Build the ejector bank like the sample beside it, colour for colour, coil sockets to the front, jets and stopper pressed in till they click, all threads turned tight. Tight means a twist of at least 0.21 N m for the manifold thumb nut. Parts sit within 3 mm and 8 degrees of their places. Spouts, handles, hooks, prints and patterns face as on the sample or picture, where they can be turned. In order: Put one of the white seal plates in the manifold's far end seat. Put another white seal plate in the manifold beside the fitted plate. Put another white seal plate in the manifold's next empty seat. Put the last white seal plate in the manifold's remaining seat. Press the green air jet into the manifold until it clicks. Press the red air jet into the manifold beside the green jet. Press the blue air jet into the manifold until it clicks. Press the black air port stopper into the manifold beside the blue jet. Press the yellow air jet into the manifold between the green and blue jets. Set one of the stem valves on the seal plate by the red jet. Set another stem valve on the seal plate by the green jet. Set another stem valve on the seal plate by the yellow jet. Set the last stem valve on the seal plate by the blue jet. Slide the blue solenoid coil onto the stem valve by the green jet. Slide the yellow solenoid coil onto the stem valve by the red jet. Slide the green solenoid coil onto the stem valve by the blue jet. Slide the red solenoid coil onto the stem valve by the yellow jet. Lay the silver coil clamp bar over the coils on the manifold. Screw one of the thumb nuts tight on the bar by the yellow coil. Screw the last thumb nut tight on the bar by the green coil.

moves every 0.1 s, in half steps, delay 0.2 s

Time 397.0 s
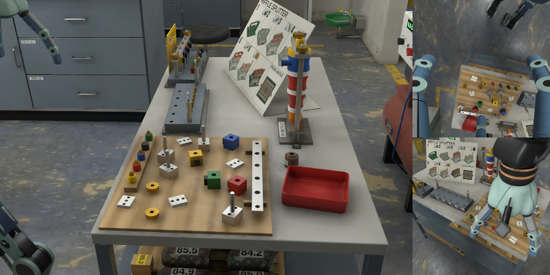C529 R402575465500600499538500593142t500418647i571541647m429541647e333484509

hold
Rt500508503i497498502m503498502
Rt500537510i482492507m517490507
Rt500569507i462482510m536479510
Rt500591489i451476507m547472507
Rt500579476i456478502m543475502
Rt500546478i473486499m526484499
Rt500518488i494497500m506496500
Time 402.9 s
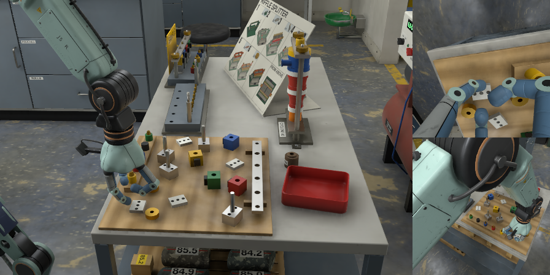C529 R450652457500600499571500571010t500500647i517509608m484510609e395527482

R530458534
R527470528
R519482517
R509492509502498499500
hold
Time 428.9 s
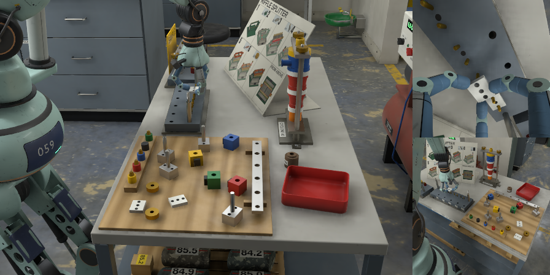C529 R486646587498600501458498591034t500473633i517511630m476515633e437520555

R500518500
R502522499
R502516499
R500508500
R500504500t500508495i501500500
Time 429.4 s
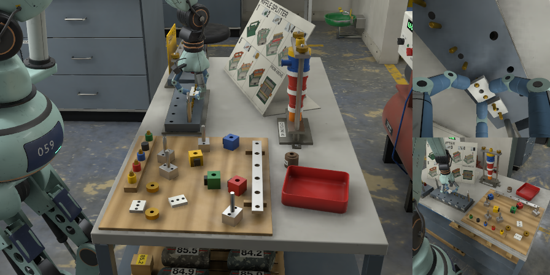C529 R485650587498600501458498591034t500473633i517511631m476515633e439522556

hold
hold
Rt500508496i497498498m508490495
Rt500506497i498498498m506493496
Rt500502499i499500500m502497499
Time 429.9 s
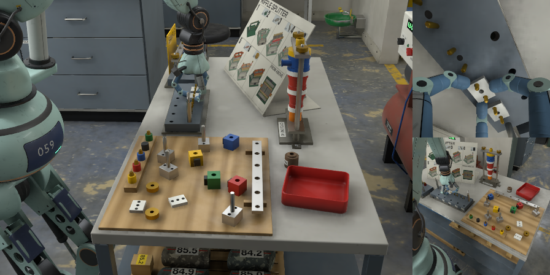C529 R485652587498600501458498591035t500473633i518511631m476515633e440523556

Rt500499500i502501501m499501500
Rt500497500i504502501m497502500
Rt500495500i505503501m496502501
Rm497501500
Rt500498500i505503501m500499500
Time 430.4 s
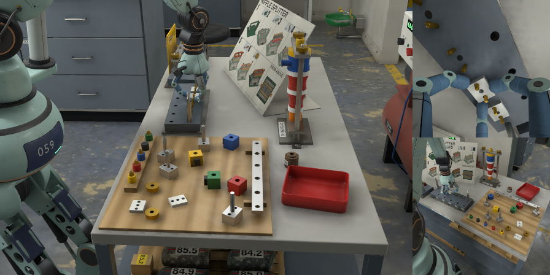C529 R485651587498600501458498591037t500472633i518511630m475516634e439523556

Rm501499499
R500498500t500501500i504502501
R500484500m501499499
R501466497
R499442489499502503500
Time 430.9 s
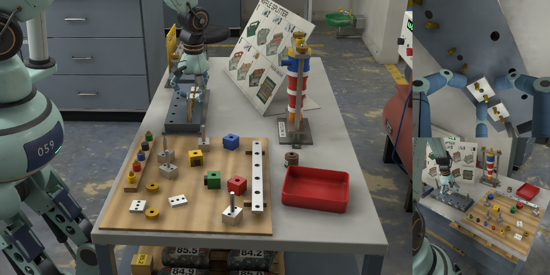C529 R485651587498600501458498591045t500469633i525515632m473516633e439523556

R495422478499506503500t500499500i502501501m499500500
R489416456500510500500
R484424434500514500500
R482442414498518501500
R482462405498522501500
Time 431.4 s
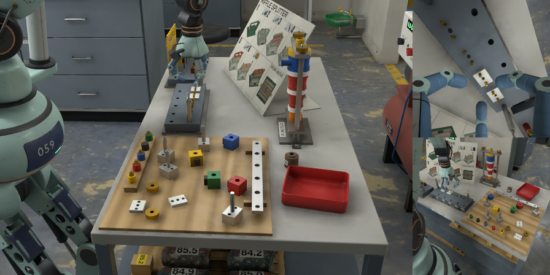C529 R484635582497600502461498592046t500469633i527516633m473516633e432512550

R479478400498524501500
R477490396498524501500
R479498395497522499500
R479504395497522499500
R479510395498524501500
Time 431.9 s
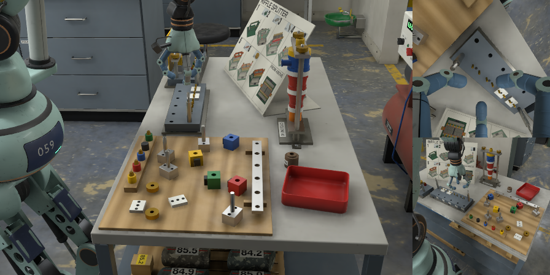C529 R479625556498600502481498598047t500468633i527516633m473516633e423501535

R477514396498524501500
R480516397497522499500
R480518397497522499500
R477518396498524501500
R477518396498524501500
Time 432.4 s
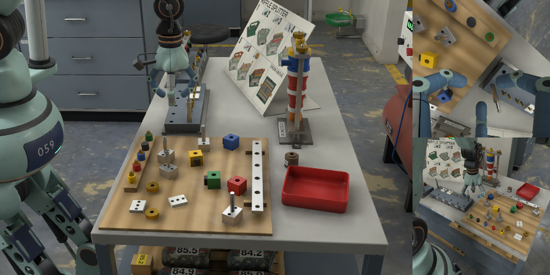C529 R473628528499600501502499600047t500468633i527516633m473516633e419498523

R477518396497522499500
R480518397497522499500
R480520397497524499500
R480522397497524499500
R478526398497524499500
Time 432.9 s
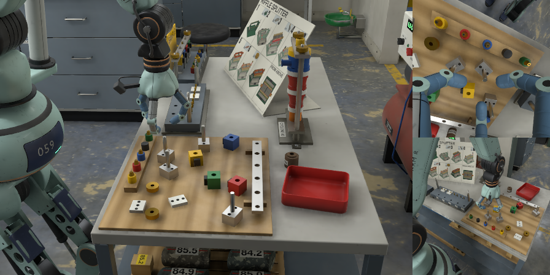C529 R466633500499600501523499597047t500468633i527516633m473516633e418499512

R479528400498522501500
R482532400498522501500
R481536403497522499500
R480544410497520499500
R484548425497516499500
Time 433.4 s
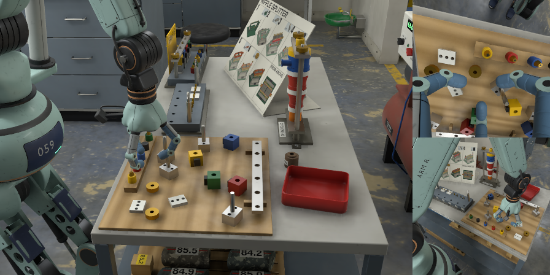C529 R460640472499600501544499590047t500468633i527516633m473516633e421505498

R492546452497510499500
R496536477500506500500
R498520492
hold
hold
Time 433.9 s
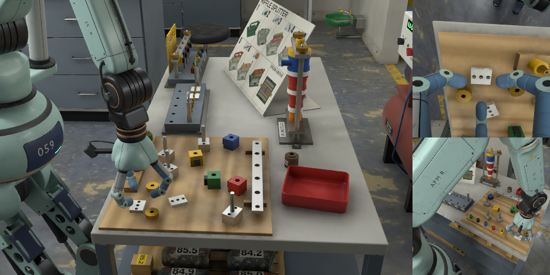C529 R457652455500600501555500584047t500468633i527516633m473516633e424514486

hold
R501512502497498499500
R499524503
R499530503500498500500
R500526500
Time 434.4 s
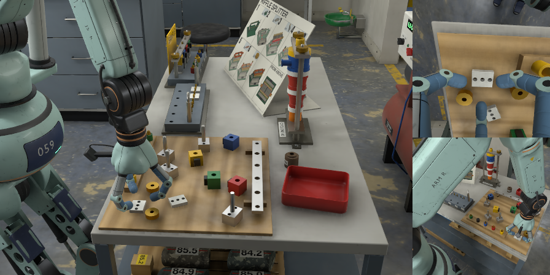C529 R456653455500600500555500584047t500468633i527516633m473516633e425515485

R500516500
hold
hold
Rt500505500i495497500m505497500
Rt500511500i490494500m510494500
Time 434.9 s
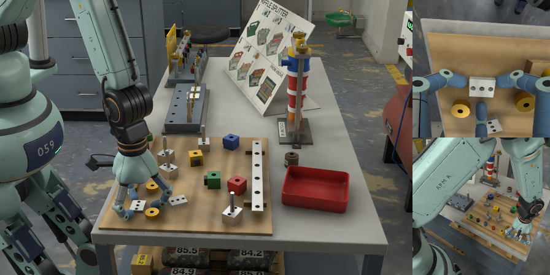C529 R456659456500600500554500584047t500468633i527516633m473516633e427519483

Ri490494500m510494500
Rt500501499i499499499m500500499
Rt500503497i496496496m500500498
Rt500506495i493494494m502499496
Rt500507496i492493495m505497497
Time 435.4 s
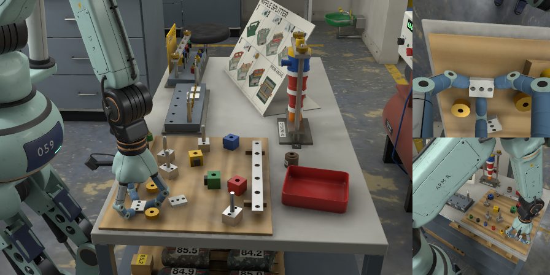C529 R456658456500600500554500584036t500473634i524515634m480512632e427519483

Rt500508496i492492495m505497497
Rm503498499
Ri492491495
hold
R500496500
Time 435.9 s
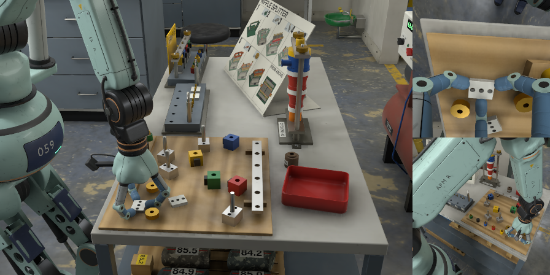C529 R456659456500600500554500584034t500473633i523516633m483510629e427519483

R501484502i493490495m502499499
R501468506
R504446520
R510430538
R513430561501498502500
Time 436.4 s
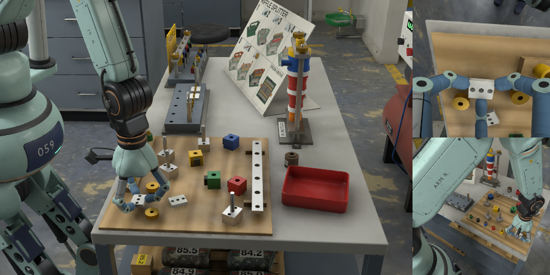C529 R457654457500600500554500584034t500473633i523516633m483510630e426516485

R518438579i494489495
R521448589
R523458595500498500500
R523466599
R523472599503498501500
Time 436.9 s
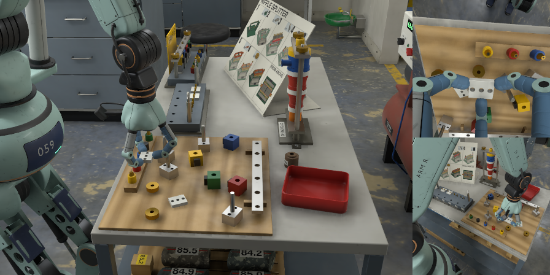C529 R461637476500600499553501585034t500473633i523516633m483510629e420504500

R523476599503498501500
R524480601501498502500
R524482601501498502500i493489495m501500500
R525484603
R526486605503498501500
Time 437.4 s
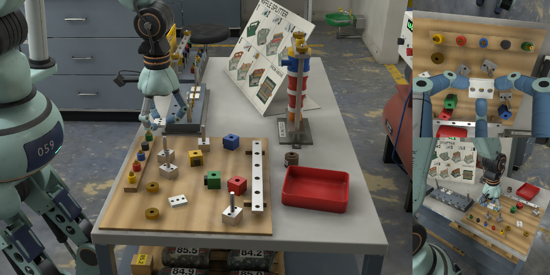C529 R468630503499600499552501586034t500473633i524515633m484510629e417498513

R525486603503496501500
R525488603
R525492603
R525496603503498501500
R525500603
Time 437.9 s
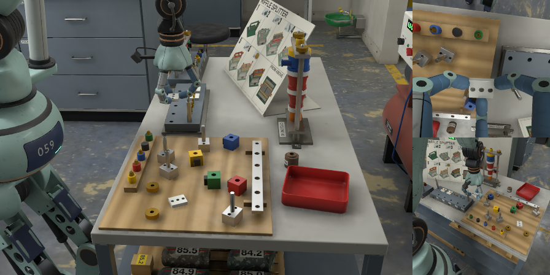C529 R475626531498600500550501587034t500473633i524515633m484510630e419498524

R525506603501498502500
R525514603
R522530598502498499500
R521544591502498499500
R517562573
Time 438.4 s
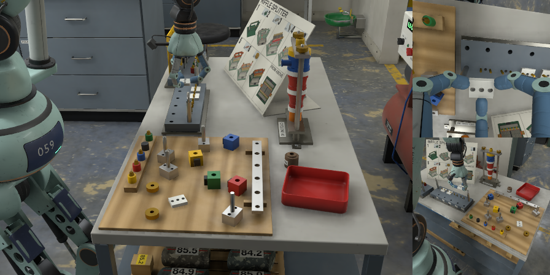C529 R482628559497600500549502587034t500473633i524515633m484510630e425503536

R514570550502498499500
R507560526
R502542508
R500522500
hold
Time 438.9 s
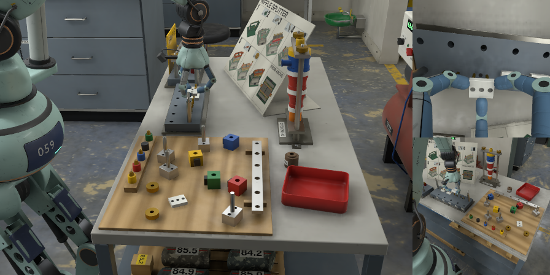C529 R485644574497600500547501588034t500473633i524515633m484510630e436515547

hold
hold
R499504498499506498500
R498508496500510496500
R499508498
R501508497
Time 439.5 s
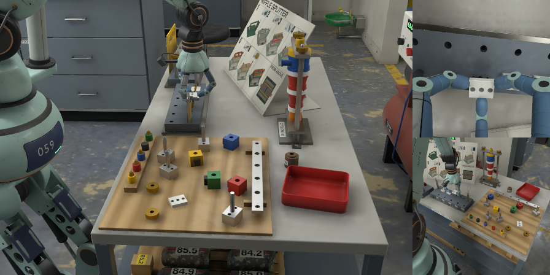C529 R485646574498600500549501587034t500473633i524515633m484510630e437516548

R502510499
R500512500
R498516501
R500520500
R500516500
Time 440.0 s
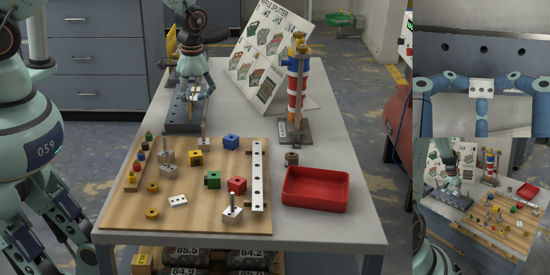C529 R485648573499600501551500586034t500473633i524515633m484510630e438517548

R500510500
hold
hold
hold
Rt500504498i496495498
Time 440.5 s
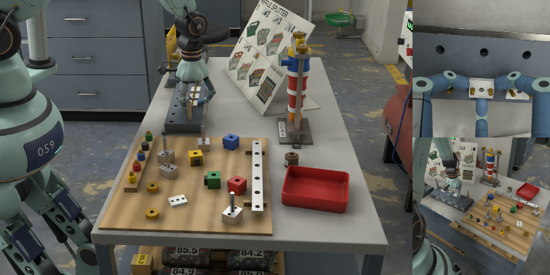C529 R485652573499600501551500586034t500473633i524515633m484510630e439520549

Rt500500501i499500500m501500500
Rt500498500i502501500m498501500
Rt500495500i504502500m496502500
hold
Rm494503501
Rt500500499i500499500m494503502
Rm495503502
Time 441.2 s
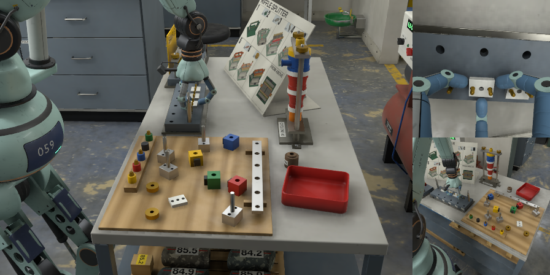C529 R485652573499600501551500586041t500469633i527517633m481512630e439520549

R500492500m496502502
R500476500498502501500t500501500i499499499
R501450493
R499424482500506500500
R497414461500512500500t500499500i501500500m498501500
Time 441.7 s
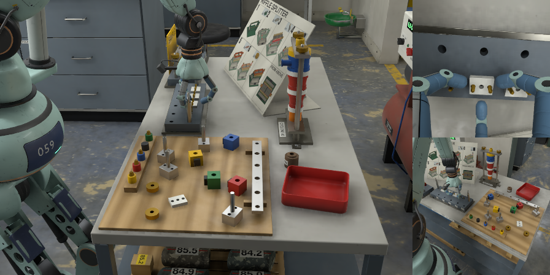C529 R485649573499600500551500586045t500469633i527516633m475515632e438518548

R496420438500518500500
R496436418500524500500
R494454403500528500500
R494472394498530501500
R495486391498532501500
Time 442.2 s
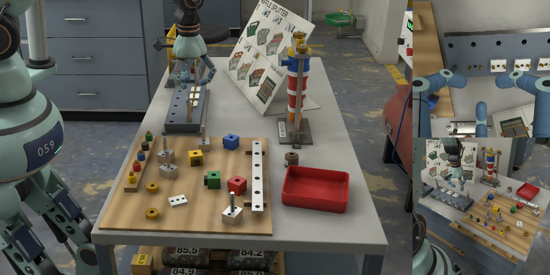C529 R484629560500600500562500578047t500468633i527516632m473516632e427505538

R494496389498532501500
R494504389498532501500
R495510391498532501500
R494512389498532501500
R494516389498532501500
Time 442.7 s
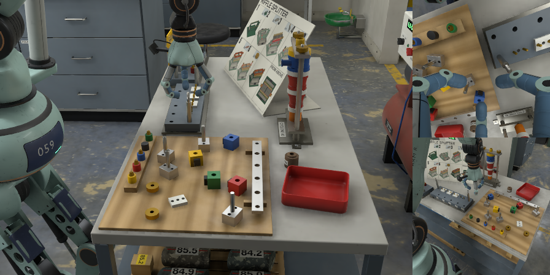C529 R482626531500600501582500557047t500468633i527516633m472516632e422501525

R495518391499532498500
R495520391499530498500
R493522392498532501500
R493526392498532501500
R494530394497530499500
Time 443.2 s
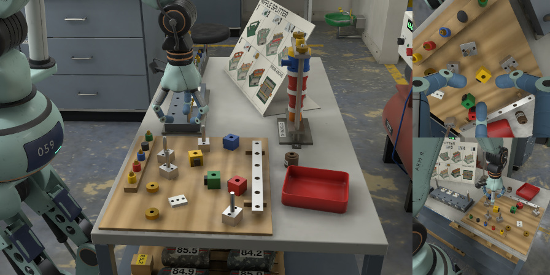C529 R480630501500600501595500530047t500468633i527516633m472516632e424503513

R495534395497530499500
R494540398498530501500
R495548404498528501500
R496560418499524498500
R498560442499516498500
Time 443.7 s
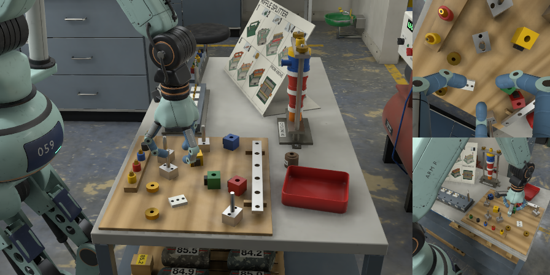C529 R478639472499600501600501501047t500468633i527516633m472516632e428511498

R499550469497508499500
R499530489
R499514498
hold
hold
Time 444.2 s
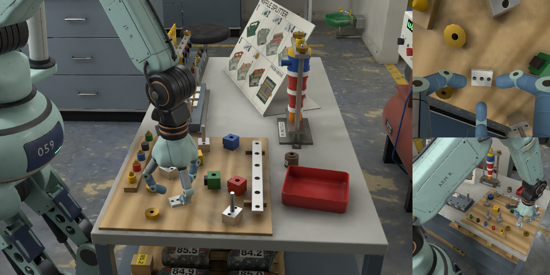C529 R477652458500600500599500488047t500468633i527516633m472516632e433521489

hold
R500512500
R501524502
R501528502
R500526500
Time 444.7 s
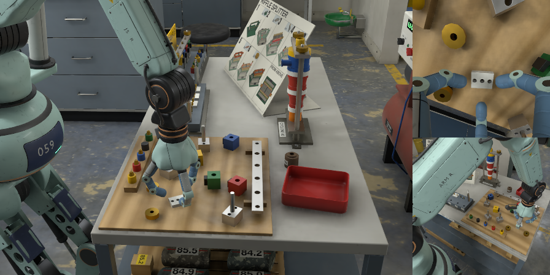C529 R477654458500600500599500488047t500468633i527516633m472516632e434522488

R500514500
hold
R500500500
Rt500511500i490494500m510494500
hold
Rt500506500i491495500m510494500
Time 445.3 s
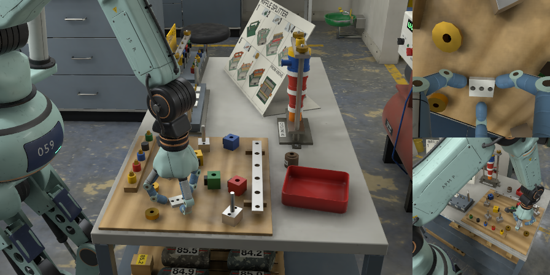C529 R477658459500600500599500488047t500468633i527516633m472516632e436525487

Rt500502498i498497497m499500499
Rt500504496i495495495m499500498
Rt500507495i493493493m502499496
Ri493493495
Rt500509496i492491495m504498497
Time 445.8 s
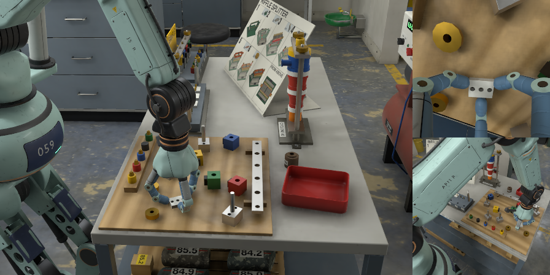C529 R477658459500600500599500488036t500473633i523515633m480511632e436525487

Rm503499499
hold
hold
R501486502t500508496i493489495
R501468506500498500500
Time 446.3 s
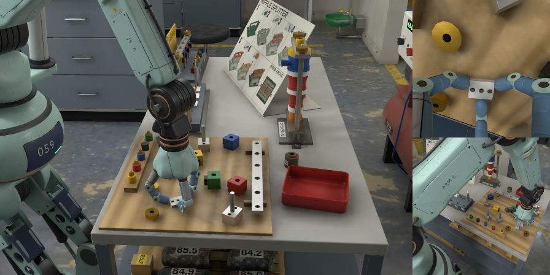C529 R477659459500600500599500488034t500473633i522516633m483510629e436525487

R500446525500492500500
R502434545501484502500
R504434566501476502500
R504444582501472502500
R506452593501470502500
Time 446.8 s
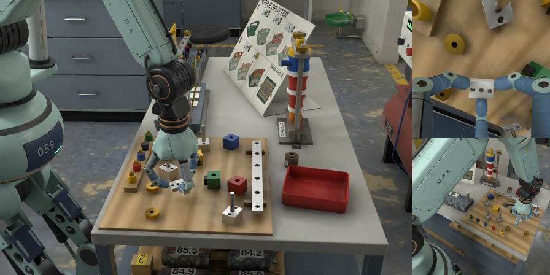C529 R478648464500600500600500495034t500473633i523516633m483510629e432517492

R504460598501466502500i493488495m501499500
R505466600501466502500
R505468600501466502500
R506468602503466501500
R506470602503466501500
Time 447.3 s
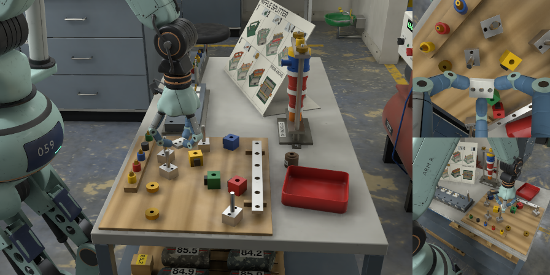C529 R479636488499600499597501524034t500473633i524516633m484510629e427507507

R508470601501466502500
R505470600501466502500i492488494m500501501
R505468600503464501500
R504470598504466503500
R507472599504466503500
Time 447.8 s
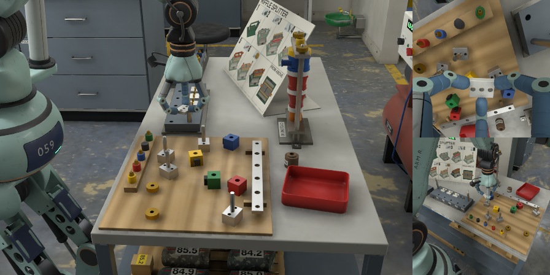C529 R481627516498600499585502553033t500473633i524515633m484510630e423501520

R508478601503466501500
R506494602501466502500i492489494m501498498
R505514600501466502500
R505544584503470501500i492488494m500499499
R504572566503478501500
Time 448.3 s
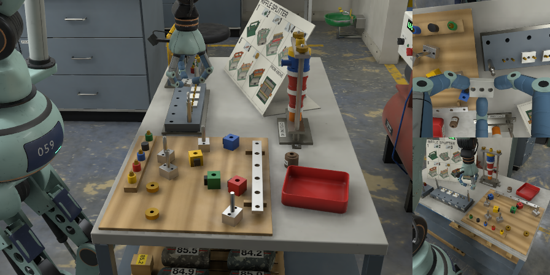C529 R483621543497600499563503577034t500473633i524515633m484511630e422500530

R502586540503486501500
R501586522
R500566509502496499500i492489494m501499500
R501542502
R500520500m500501500
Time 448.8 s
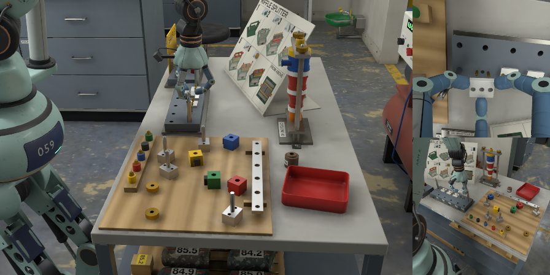C529 R484639559496600499548503588033t500473633i524515633m484510629e434511539

hold
hold
R499500498m501499499
hold
hold
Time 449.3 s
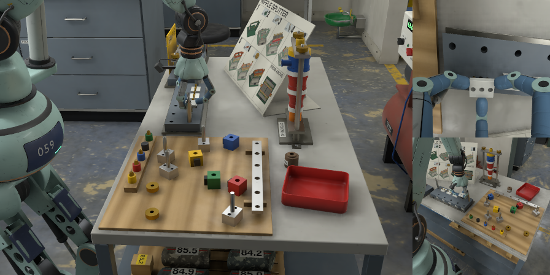C529 R484645560496600500547502588034t500473633i524515633m484510629e437514540

R500504500499508494500m500500501
R501506497500514488500
R499508498501510490500
R499508498m501499499
R500510500m500500499
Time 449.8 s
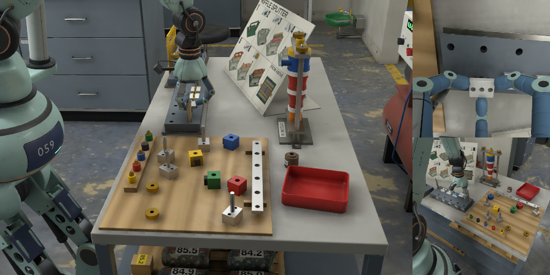C529 R484646559500600500552500586033t500473633i524515633m484510630e436513540

R502512499
R500518500
R500520500m501499500
R500516500
R500508500
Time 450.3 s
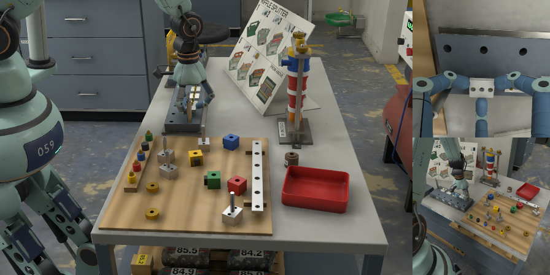C529 R484649559502600500553499585033t500473633i524515633m484510629e437515541

R500504500m500500501
hold
hold
hold
Rt500504498i496494497
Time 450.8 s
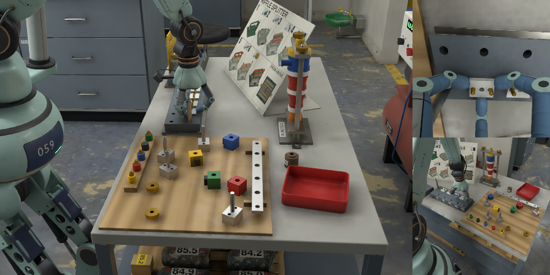C529 R484652559502600500553499585033t500473633i524515633m484510630e439516541

Rt500499500i499500500
Rt500498500i502501500m498501500
Rt500495500i504502500m496502500
Ri505502501m495503500
Ri503501500m495503500
Rm496502501
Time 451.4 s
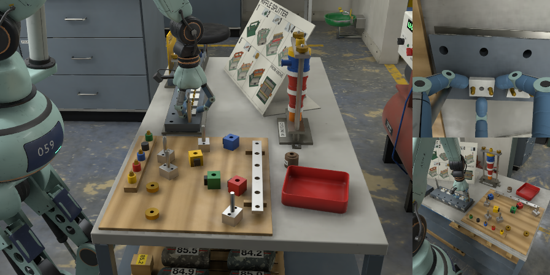C529 R484652559502600500553499585039t500470633i526517634m482511630e439516541

hold
R500494500i499499500m498501501
R500482500t500501499i498499499m497501501
R500460500i498498499m497501501
R500438500
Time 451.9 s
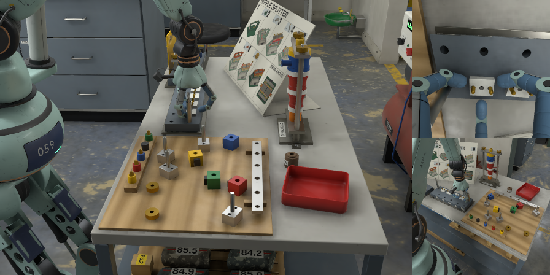C529 R484651559502600500553499585045t500468633i528517634m477514631e438516541

R500424500t500501500
R500422500m499501501
R500432500
R500452500
R501472502
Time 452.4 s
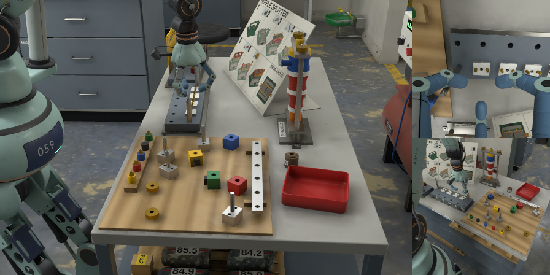C529 R484633559502600500553499585045t500469633i526515633m474515632e429507538

hold
hold
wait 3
Rt500494505i505503505m494503505
Rt500479513i519511513m481511513
Rt500465515i530517515m470517515
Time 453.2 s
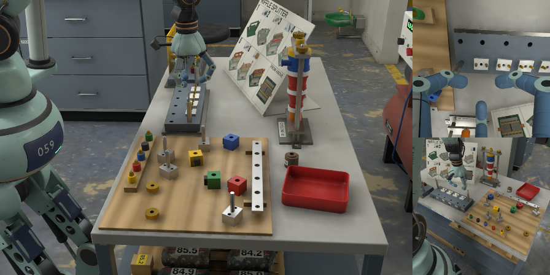C529 R484628559502600500553499585045t500469633i526515633m474515633e426504537

Rt500461509i535520509m465520509
Rt500470501i528516501m472516501
Rt500482498m483510498
hold
hold
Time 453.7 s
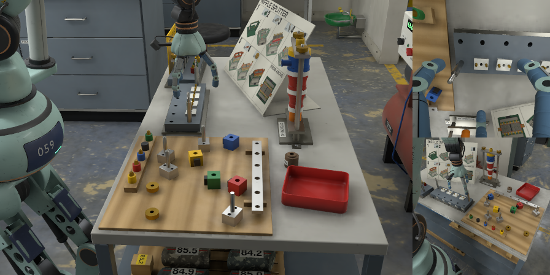C529 R484628559502600500553499585131t500427648i564537648m436537648e426504537

Rt500499500
hold
R500498500t500511500i490494500m510494500
Rt500513500i489494500m511494500
R499494498t500511500i490494500m510494500
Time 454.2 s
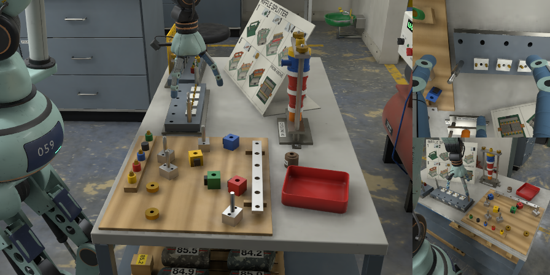C529 R484628559502600500553499585142t500418647i571541646m428541646e426504537

R498492496t500507500i491494500m510494500
R497490495t500506500i490494500m511494500
R494490494t500505500i490494500m510494500
R491492491t500506500i490495500m510494500
R488496486t500507500i490494500m510494500
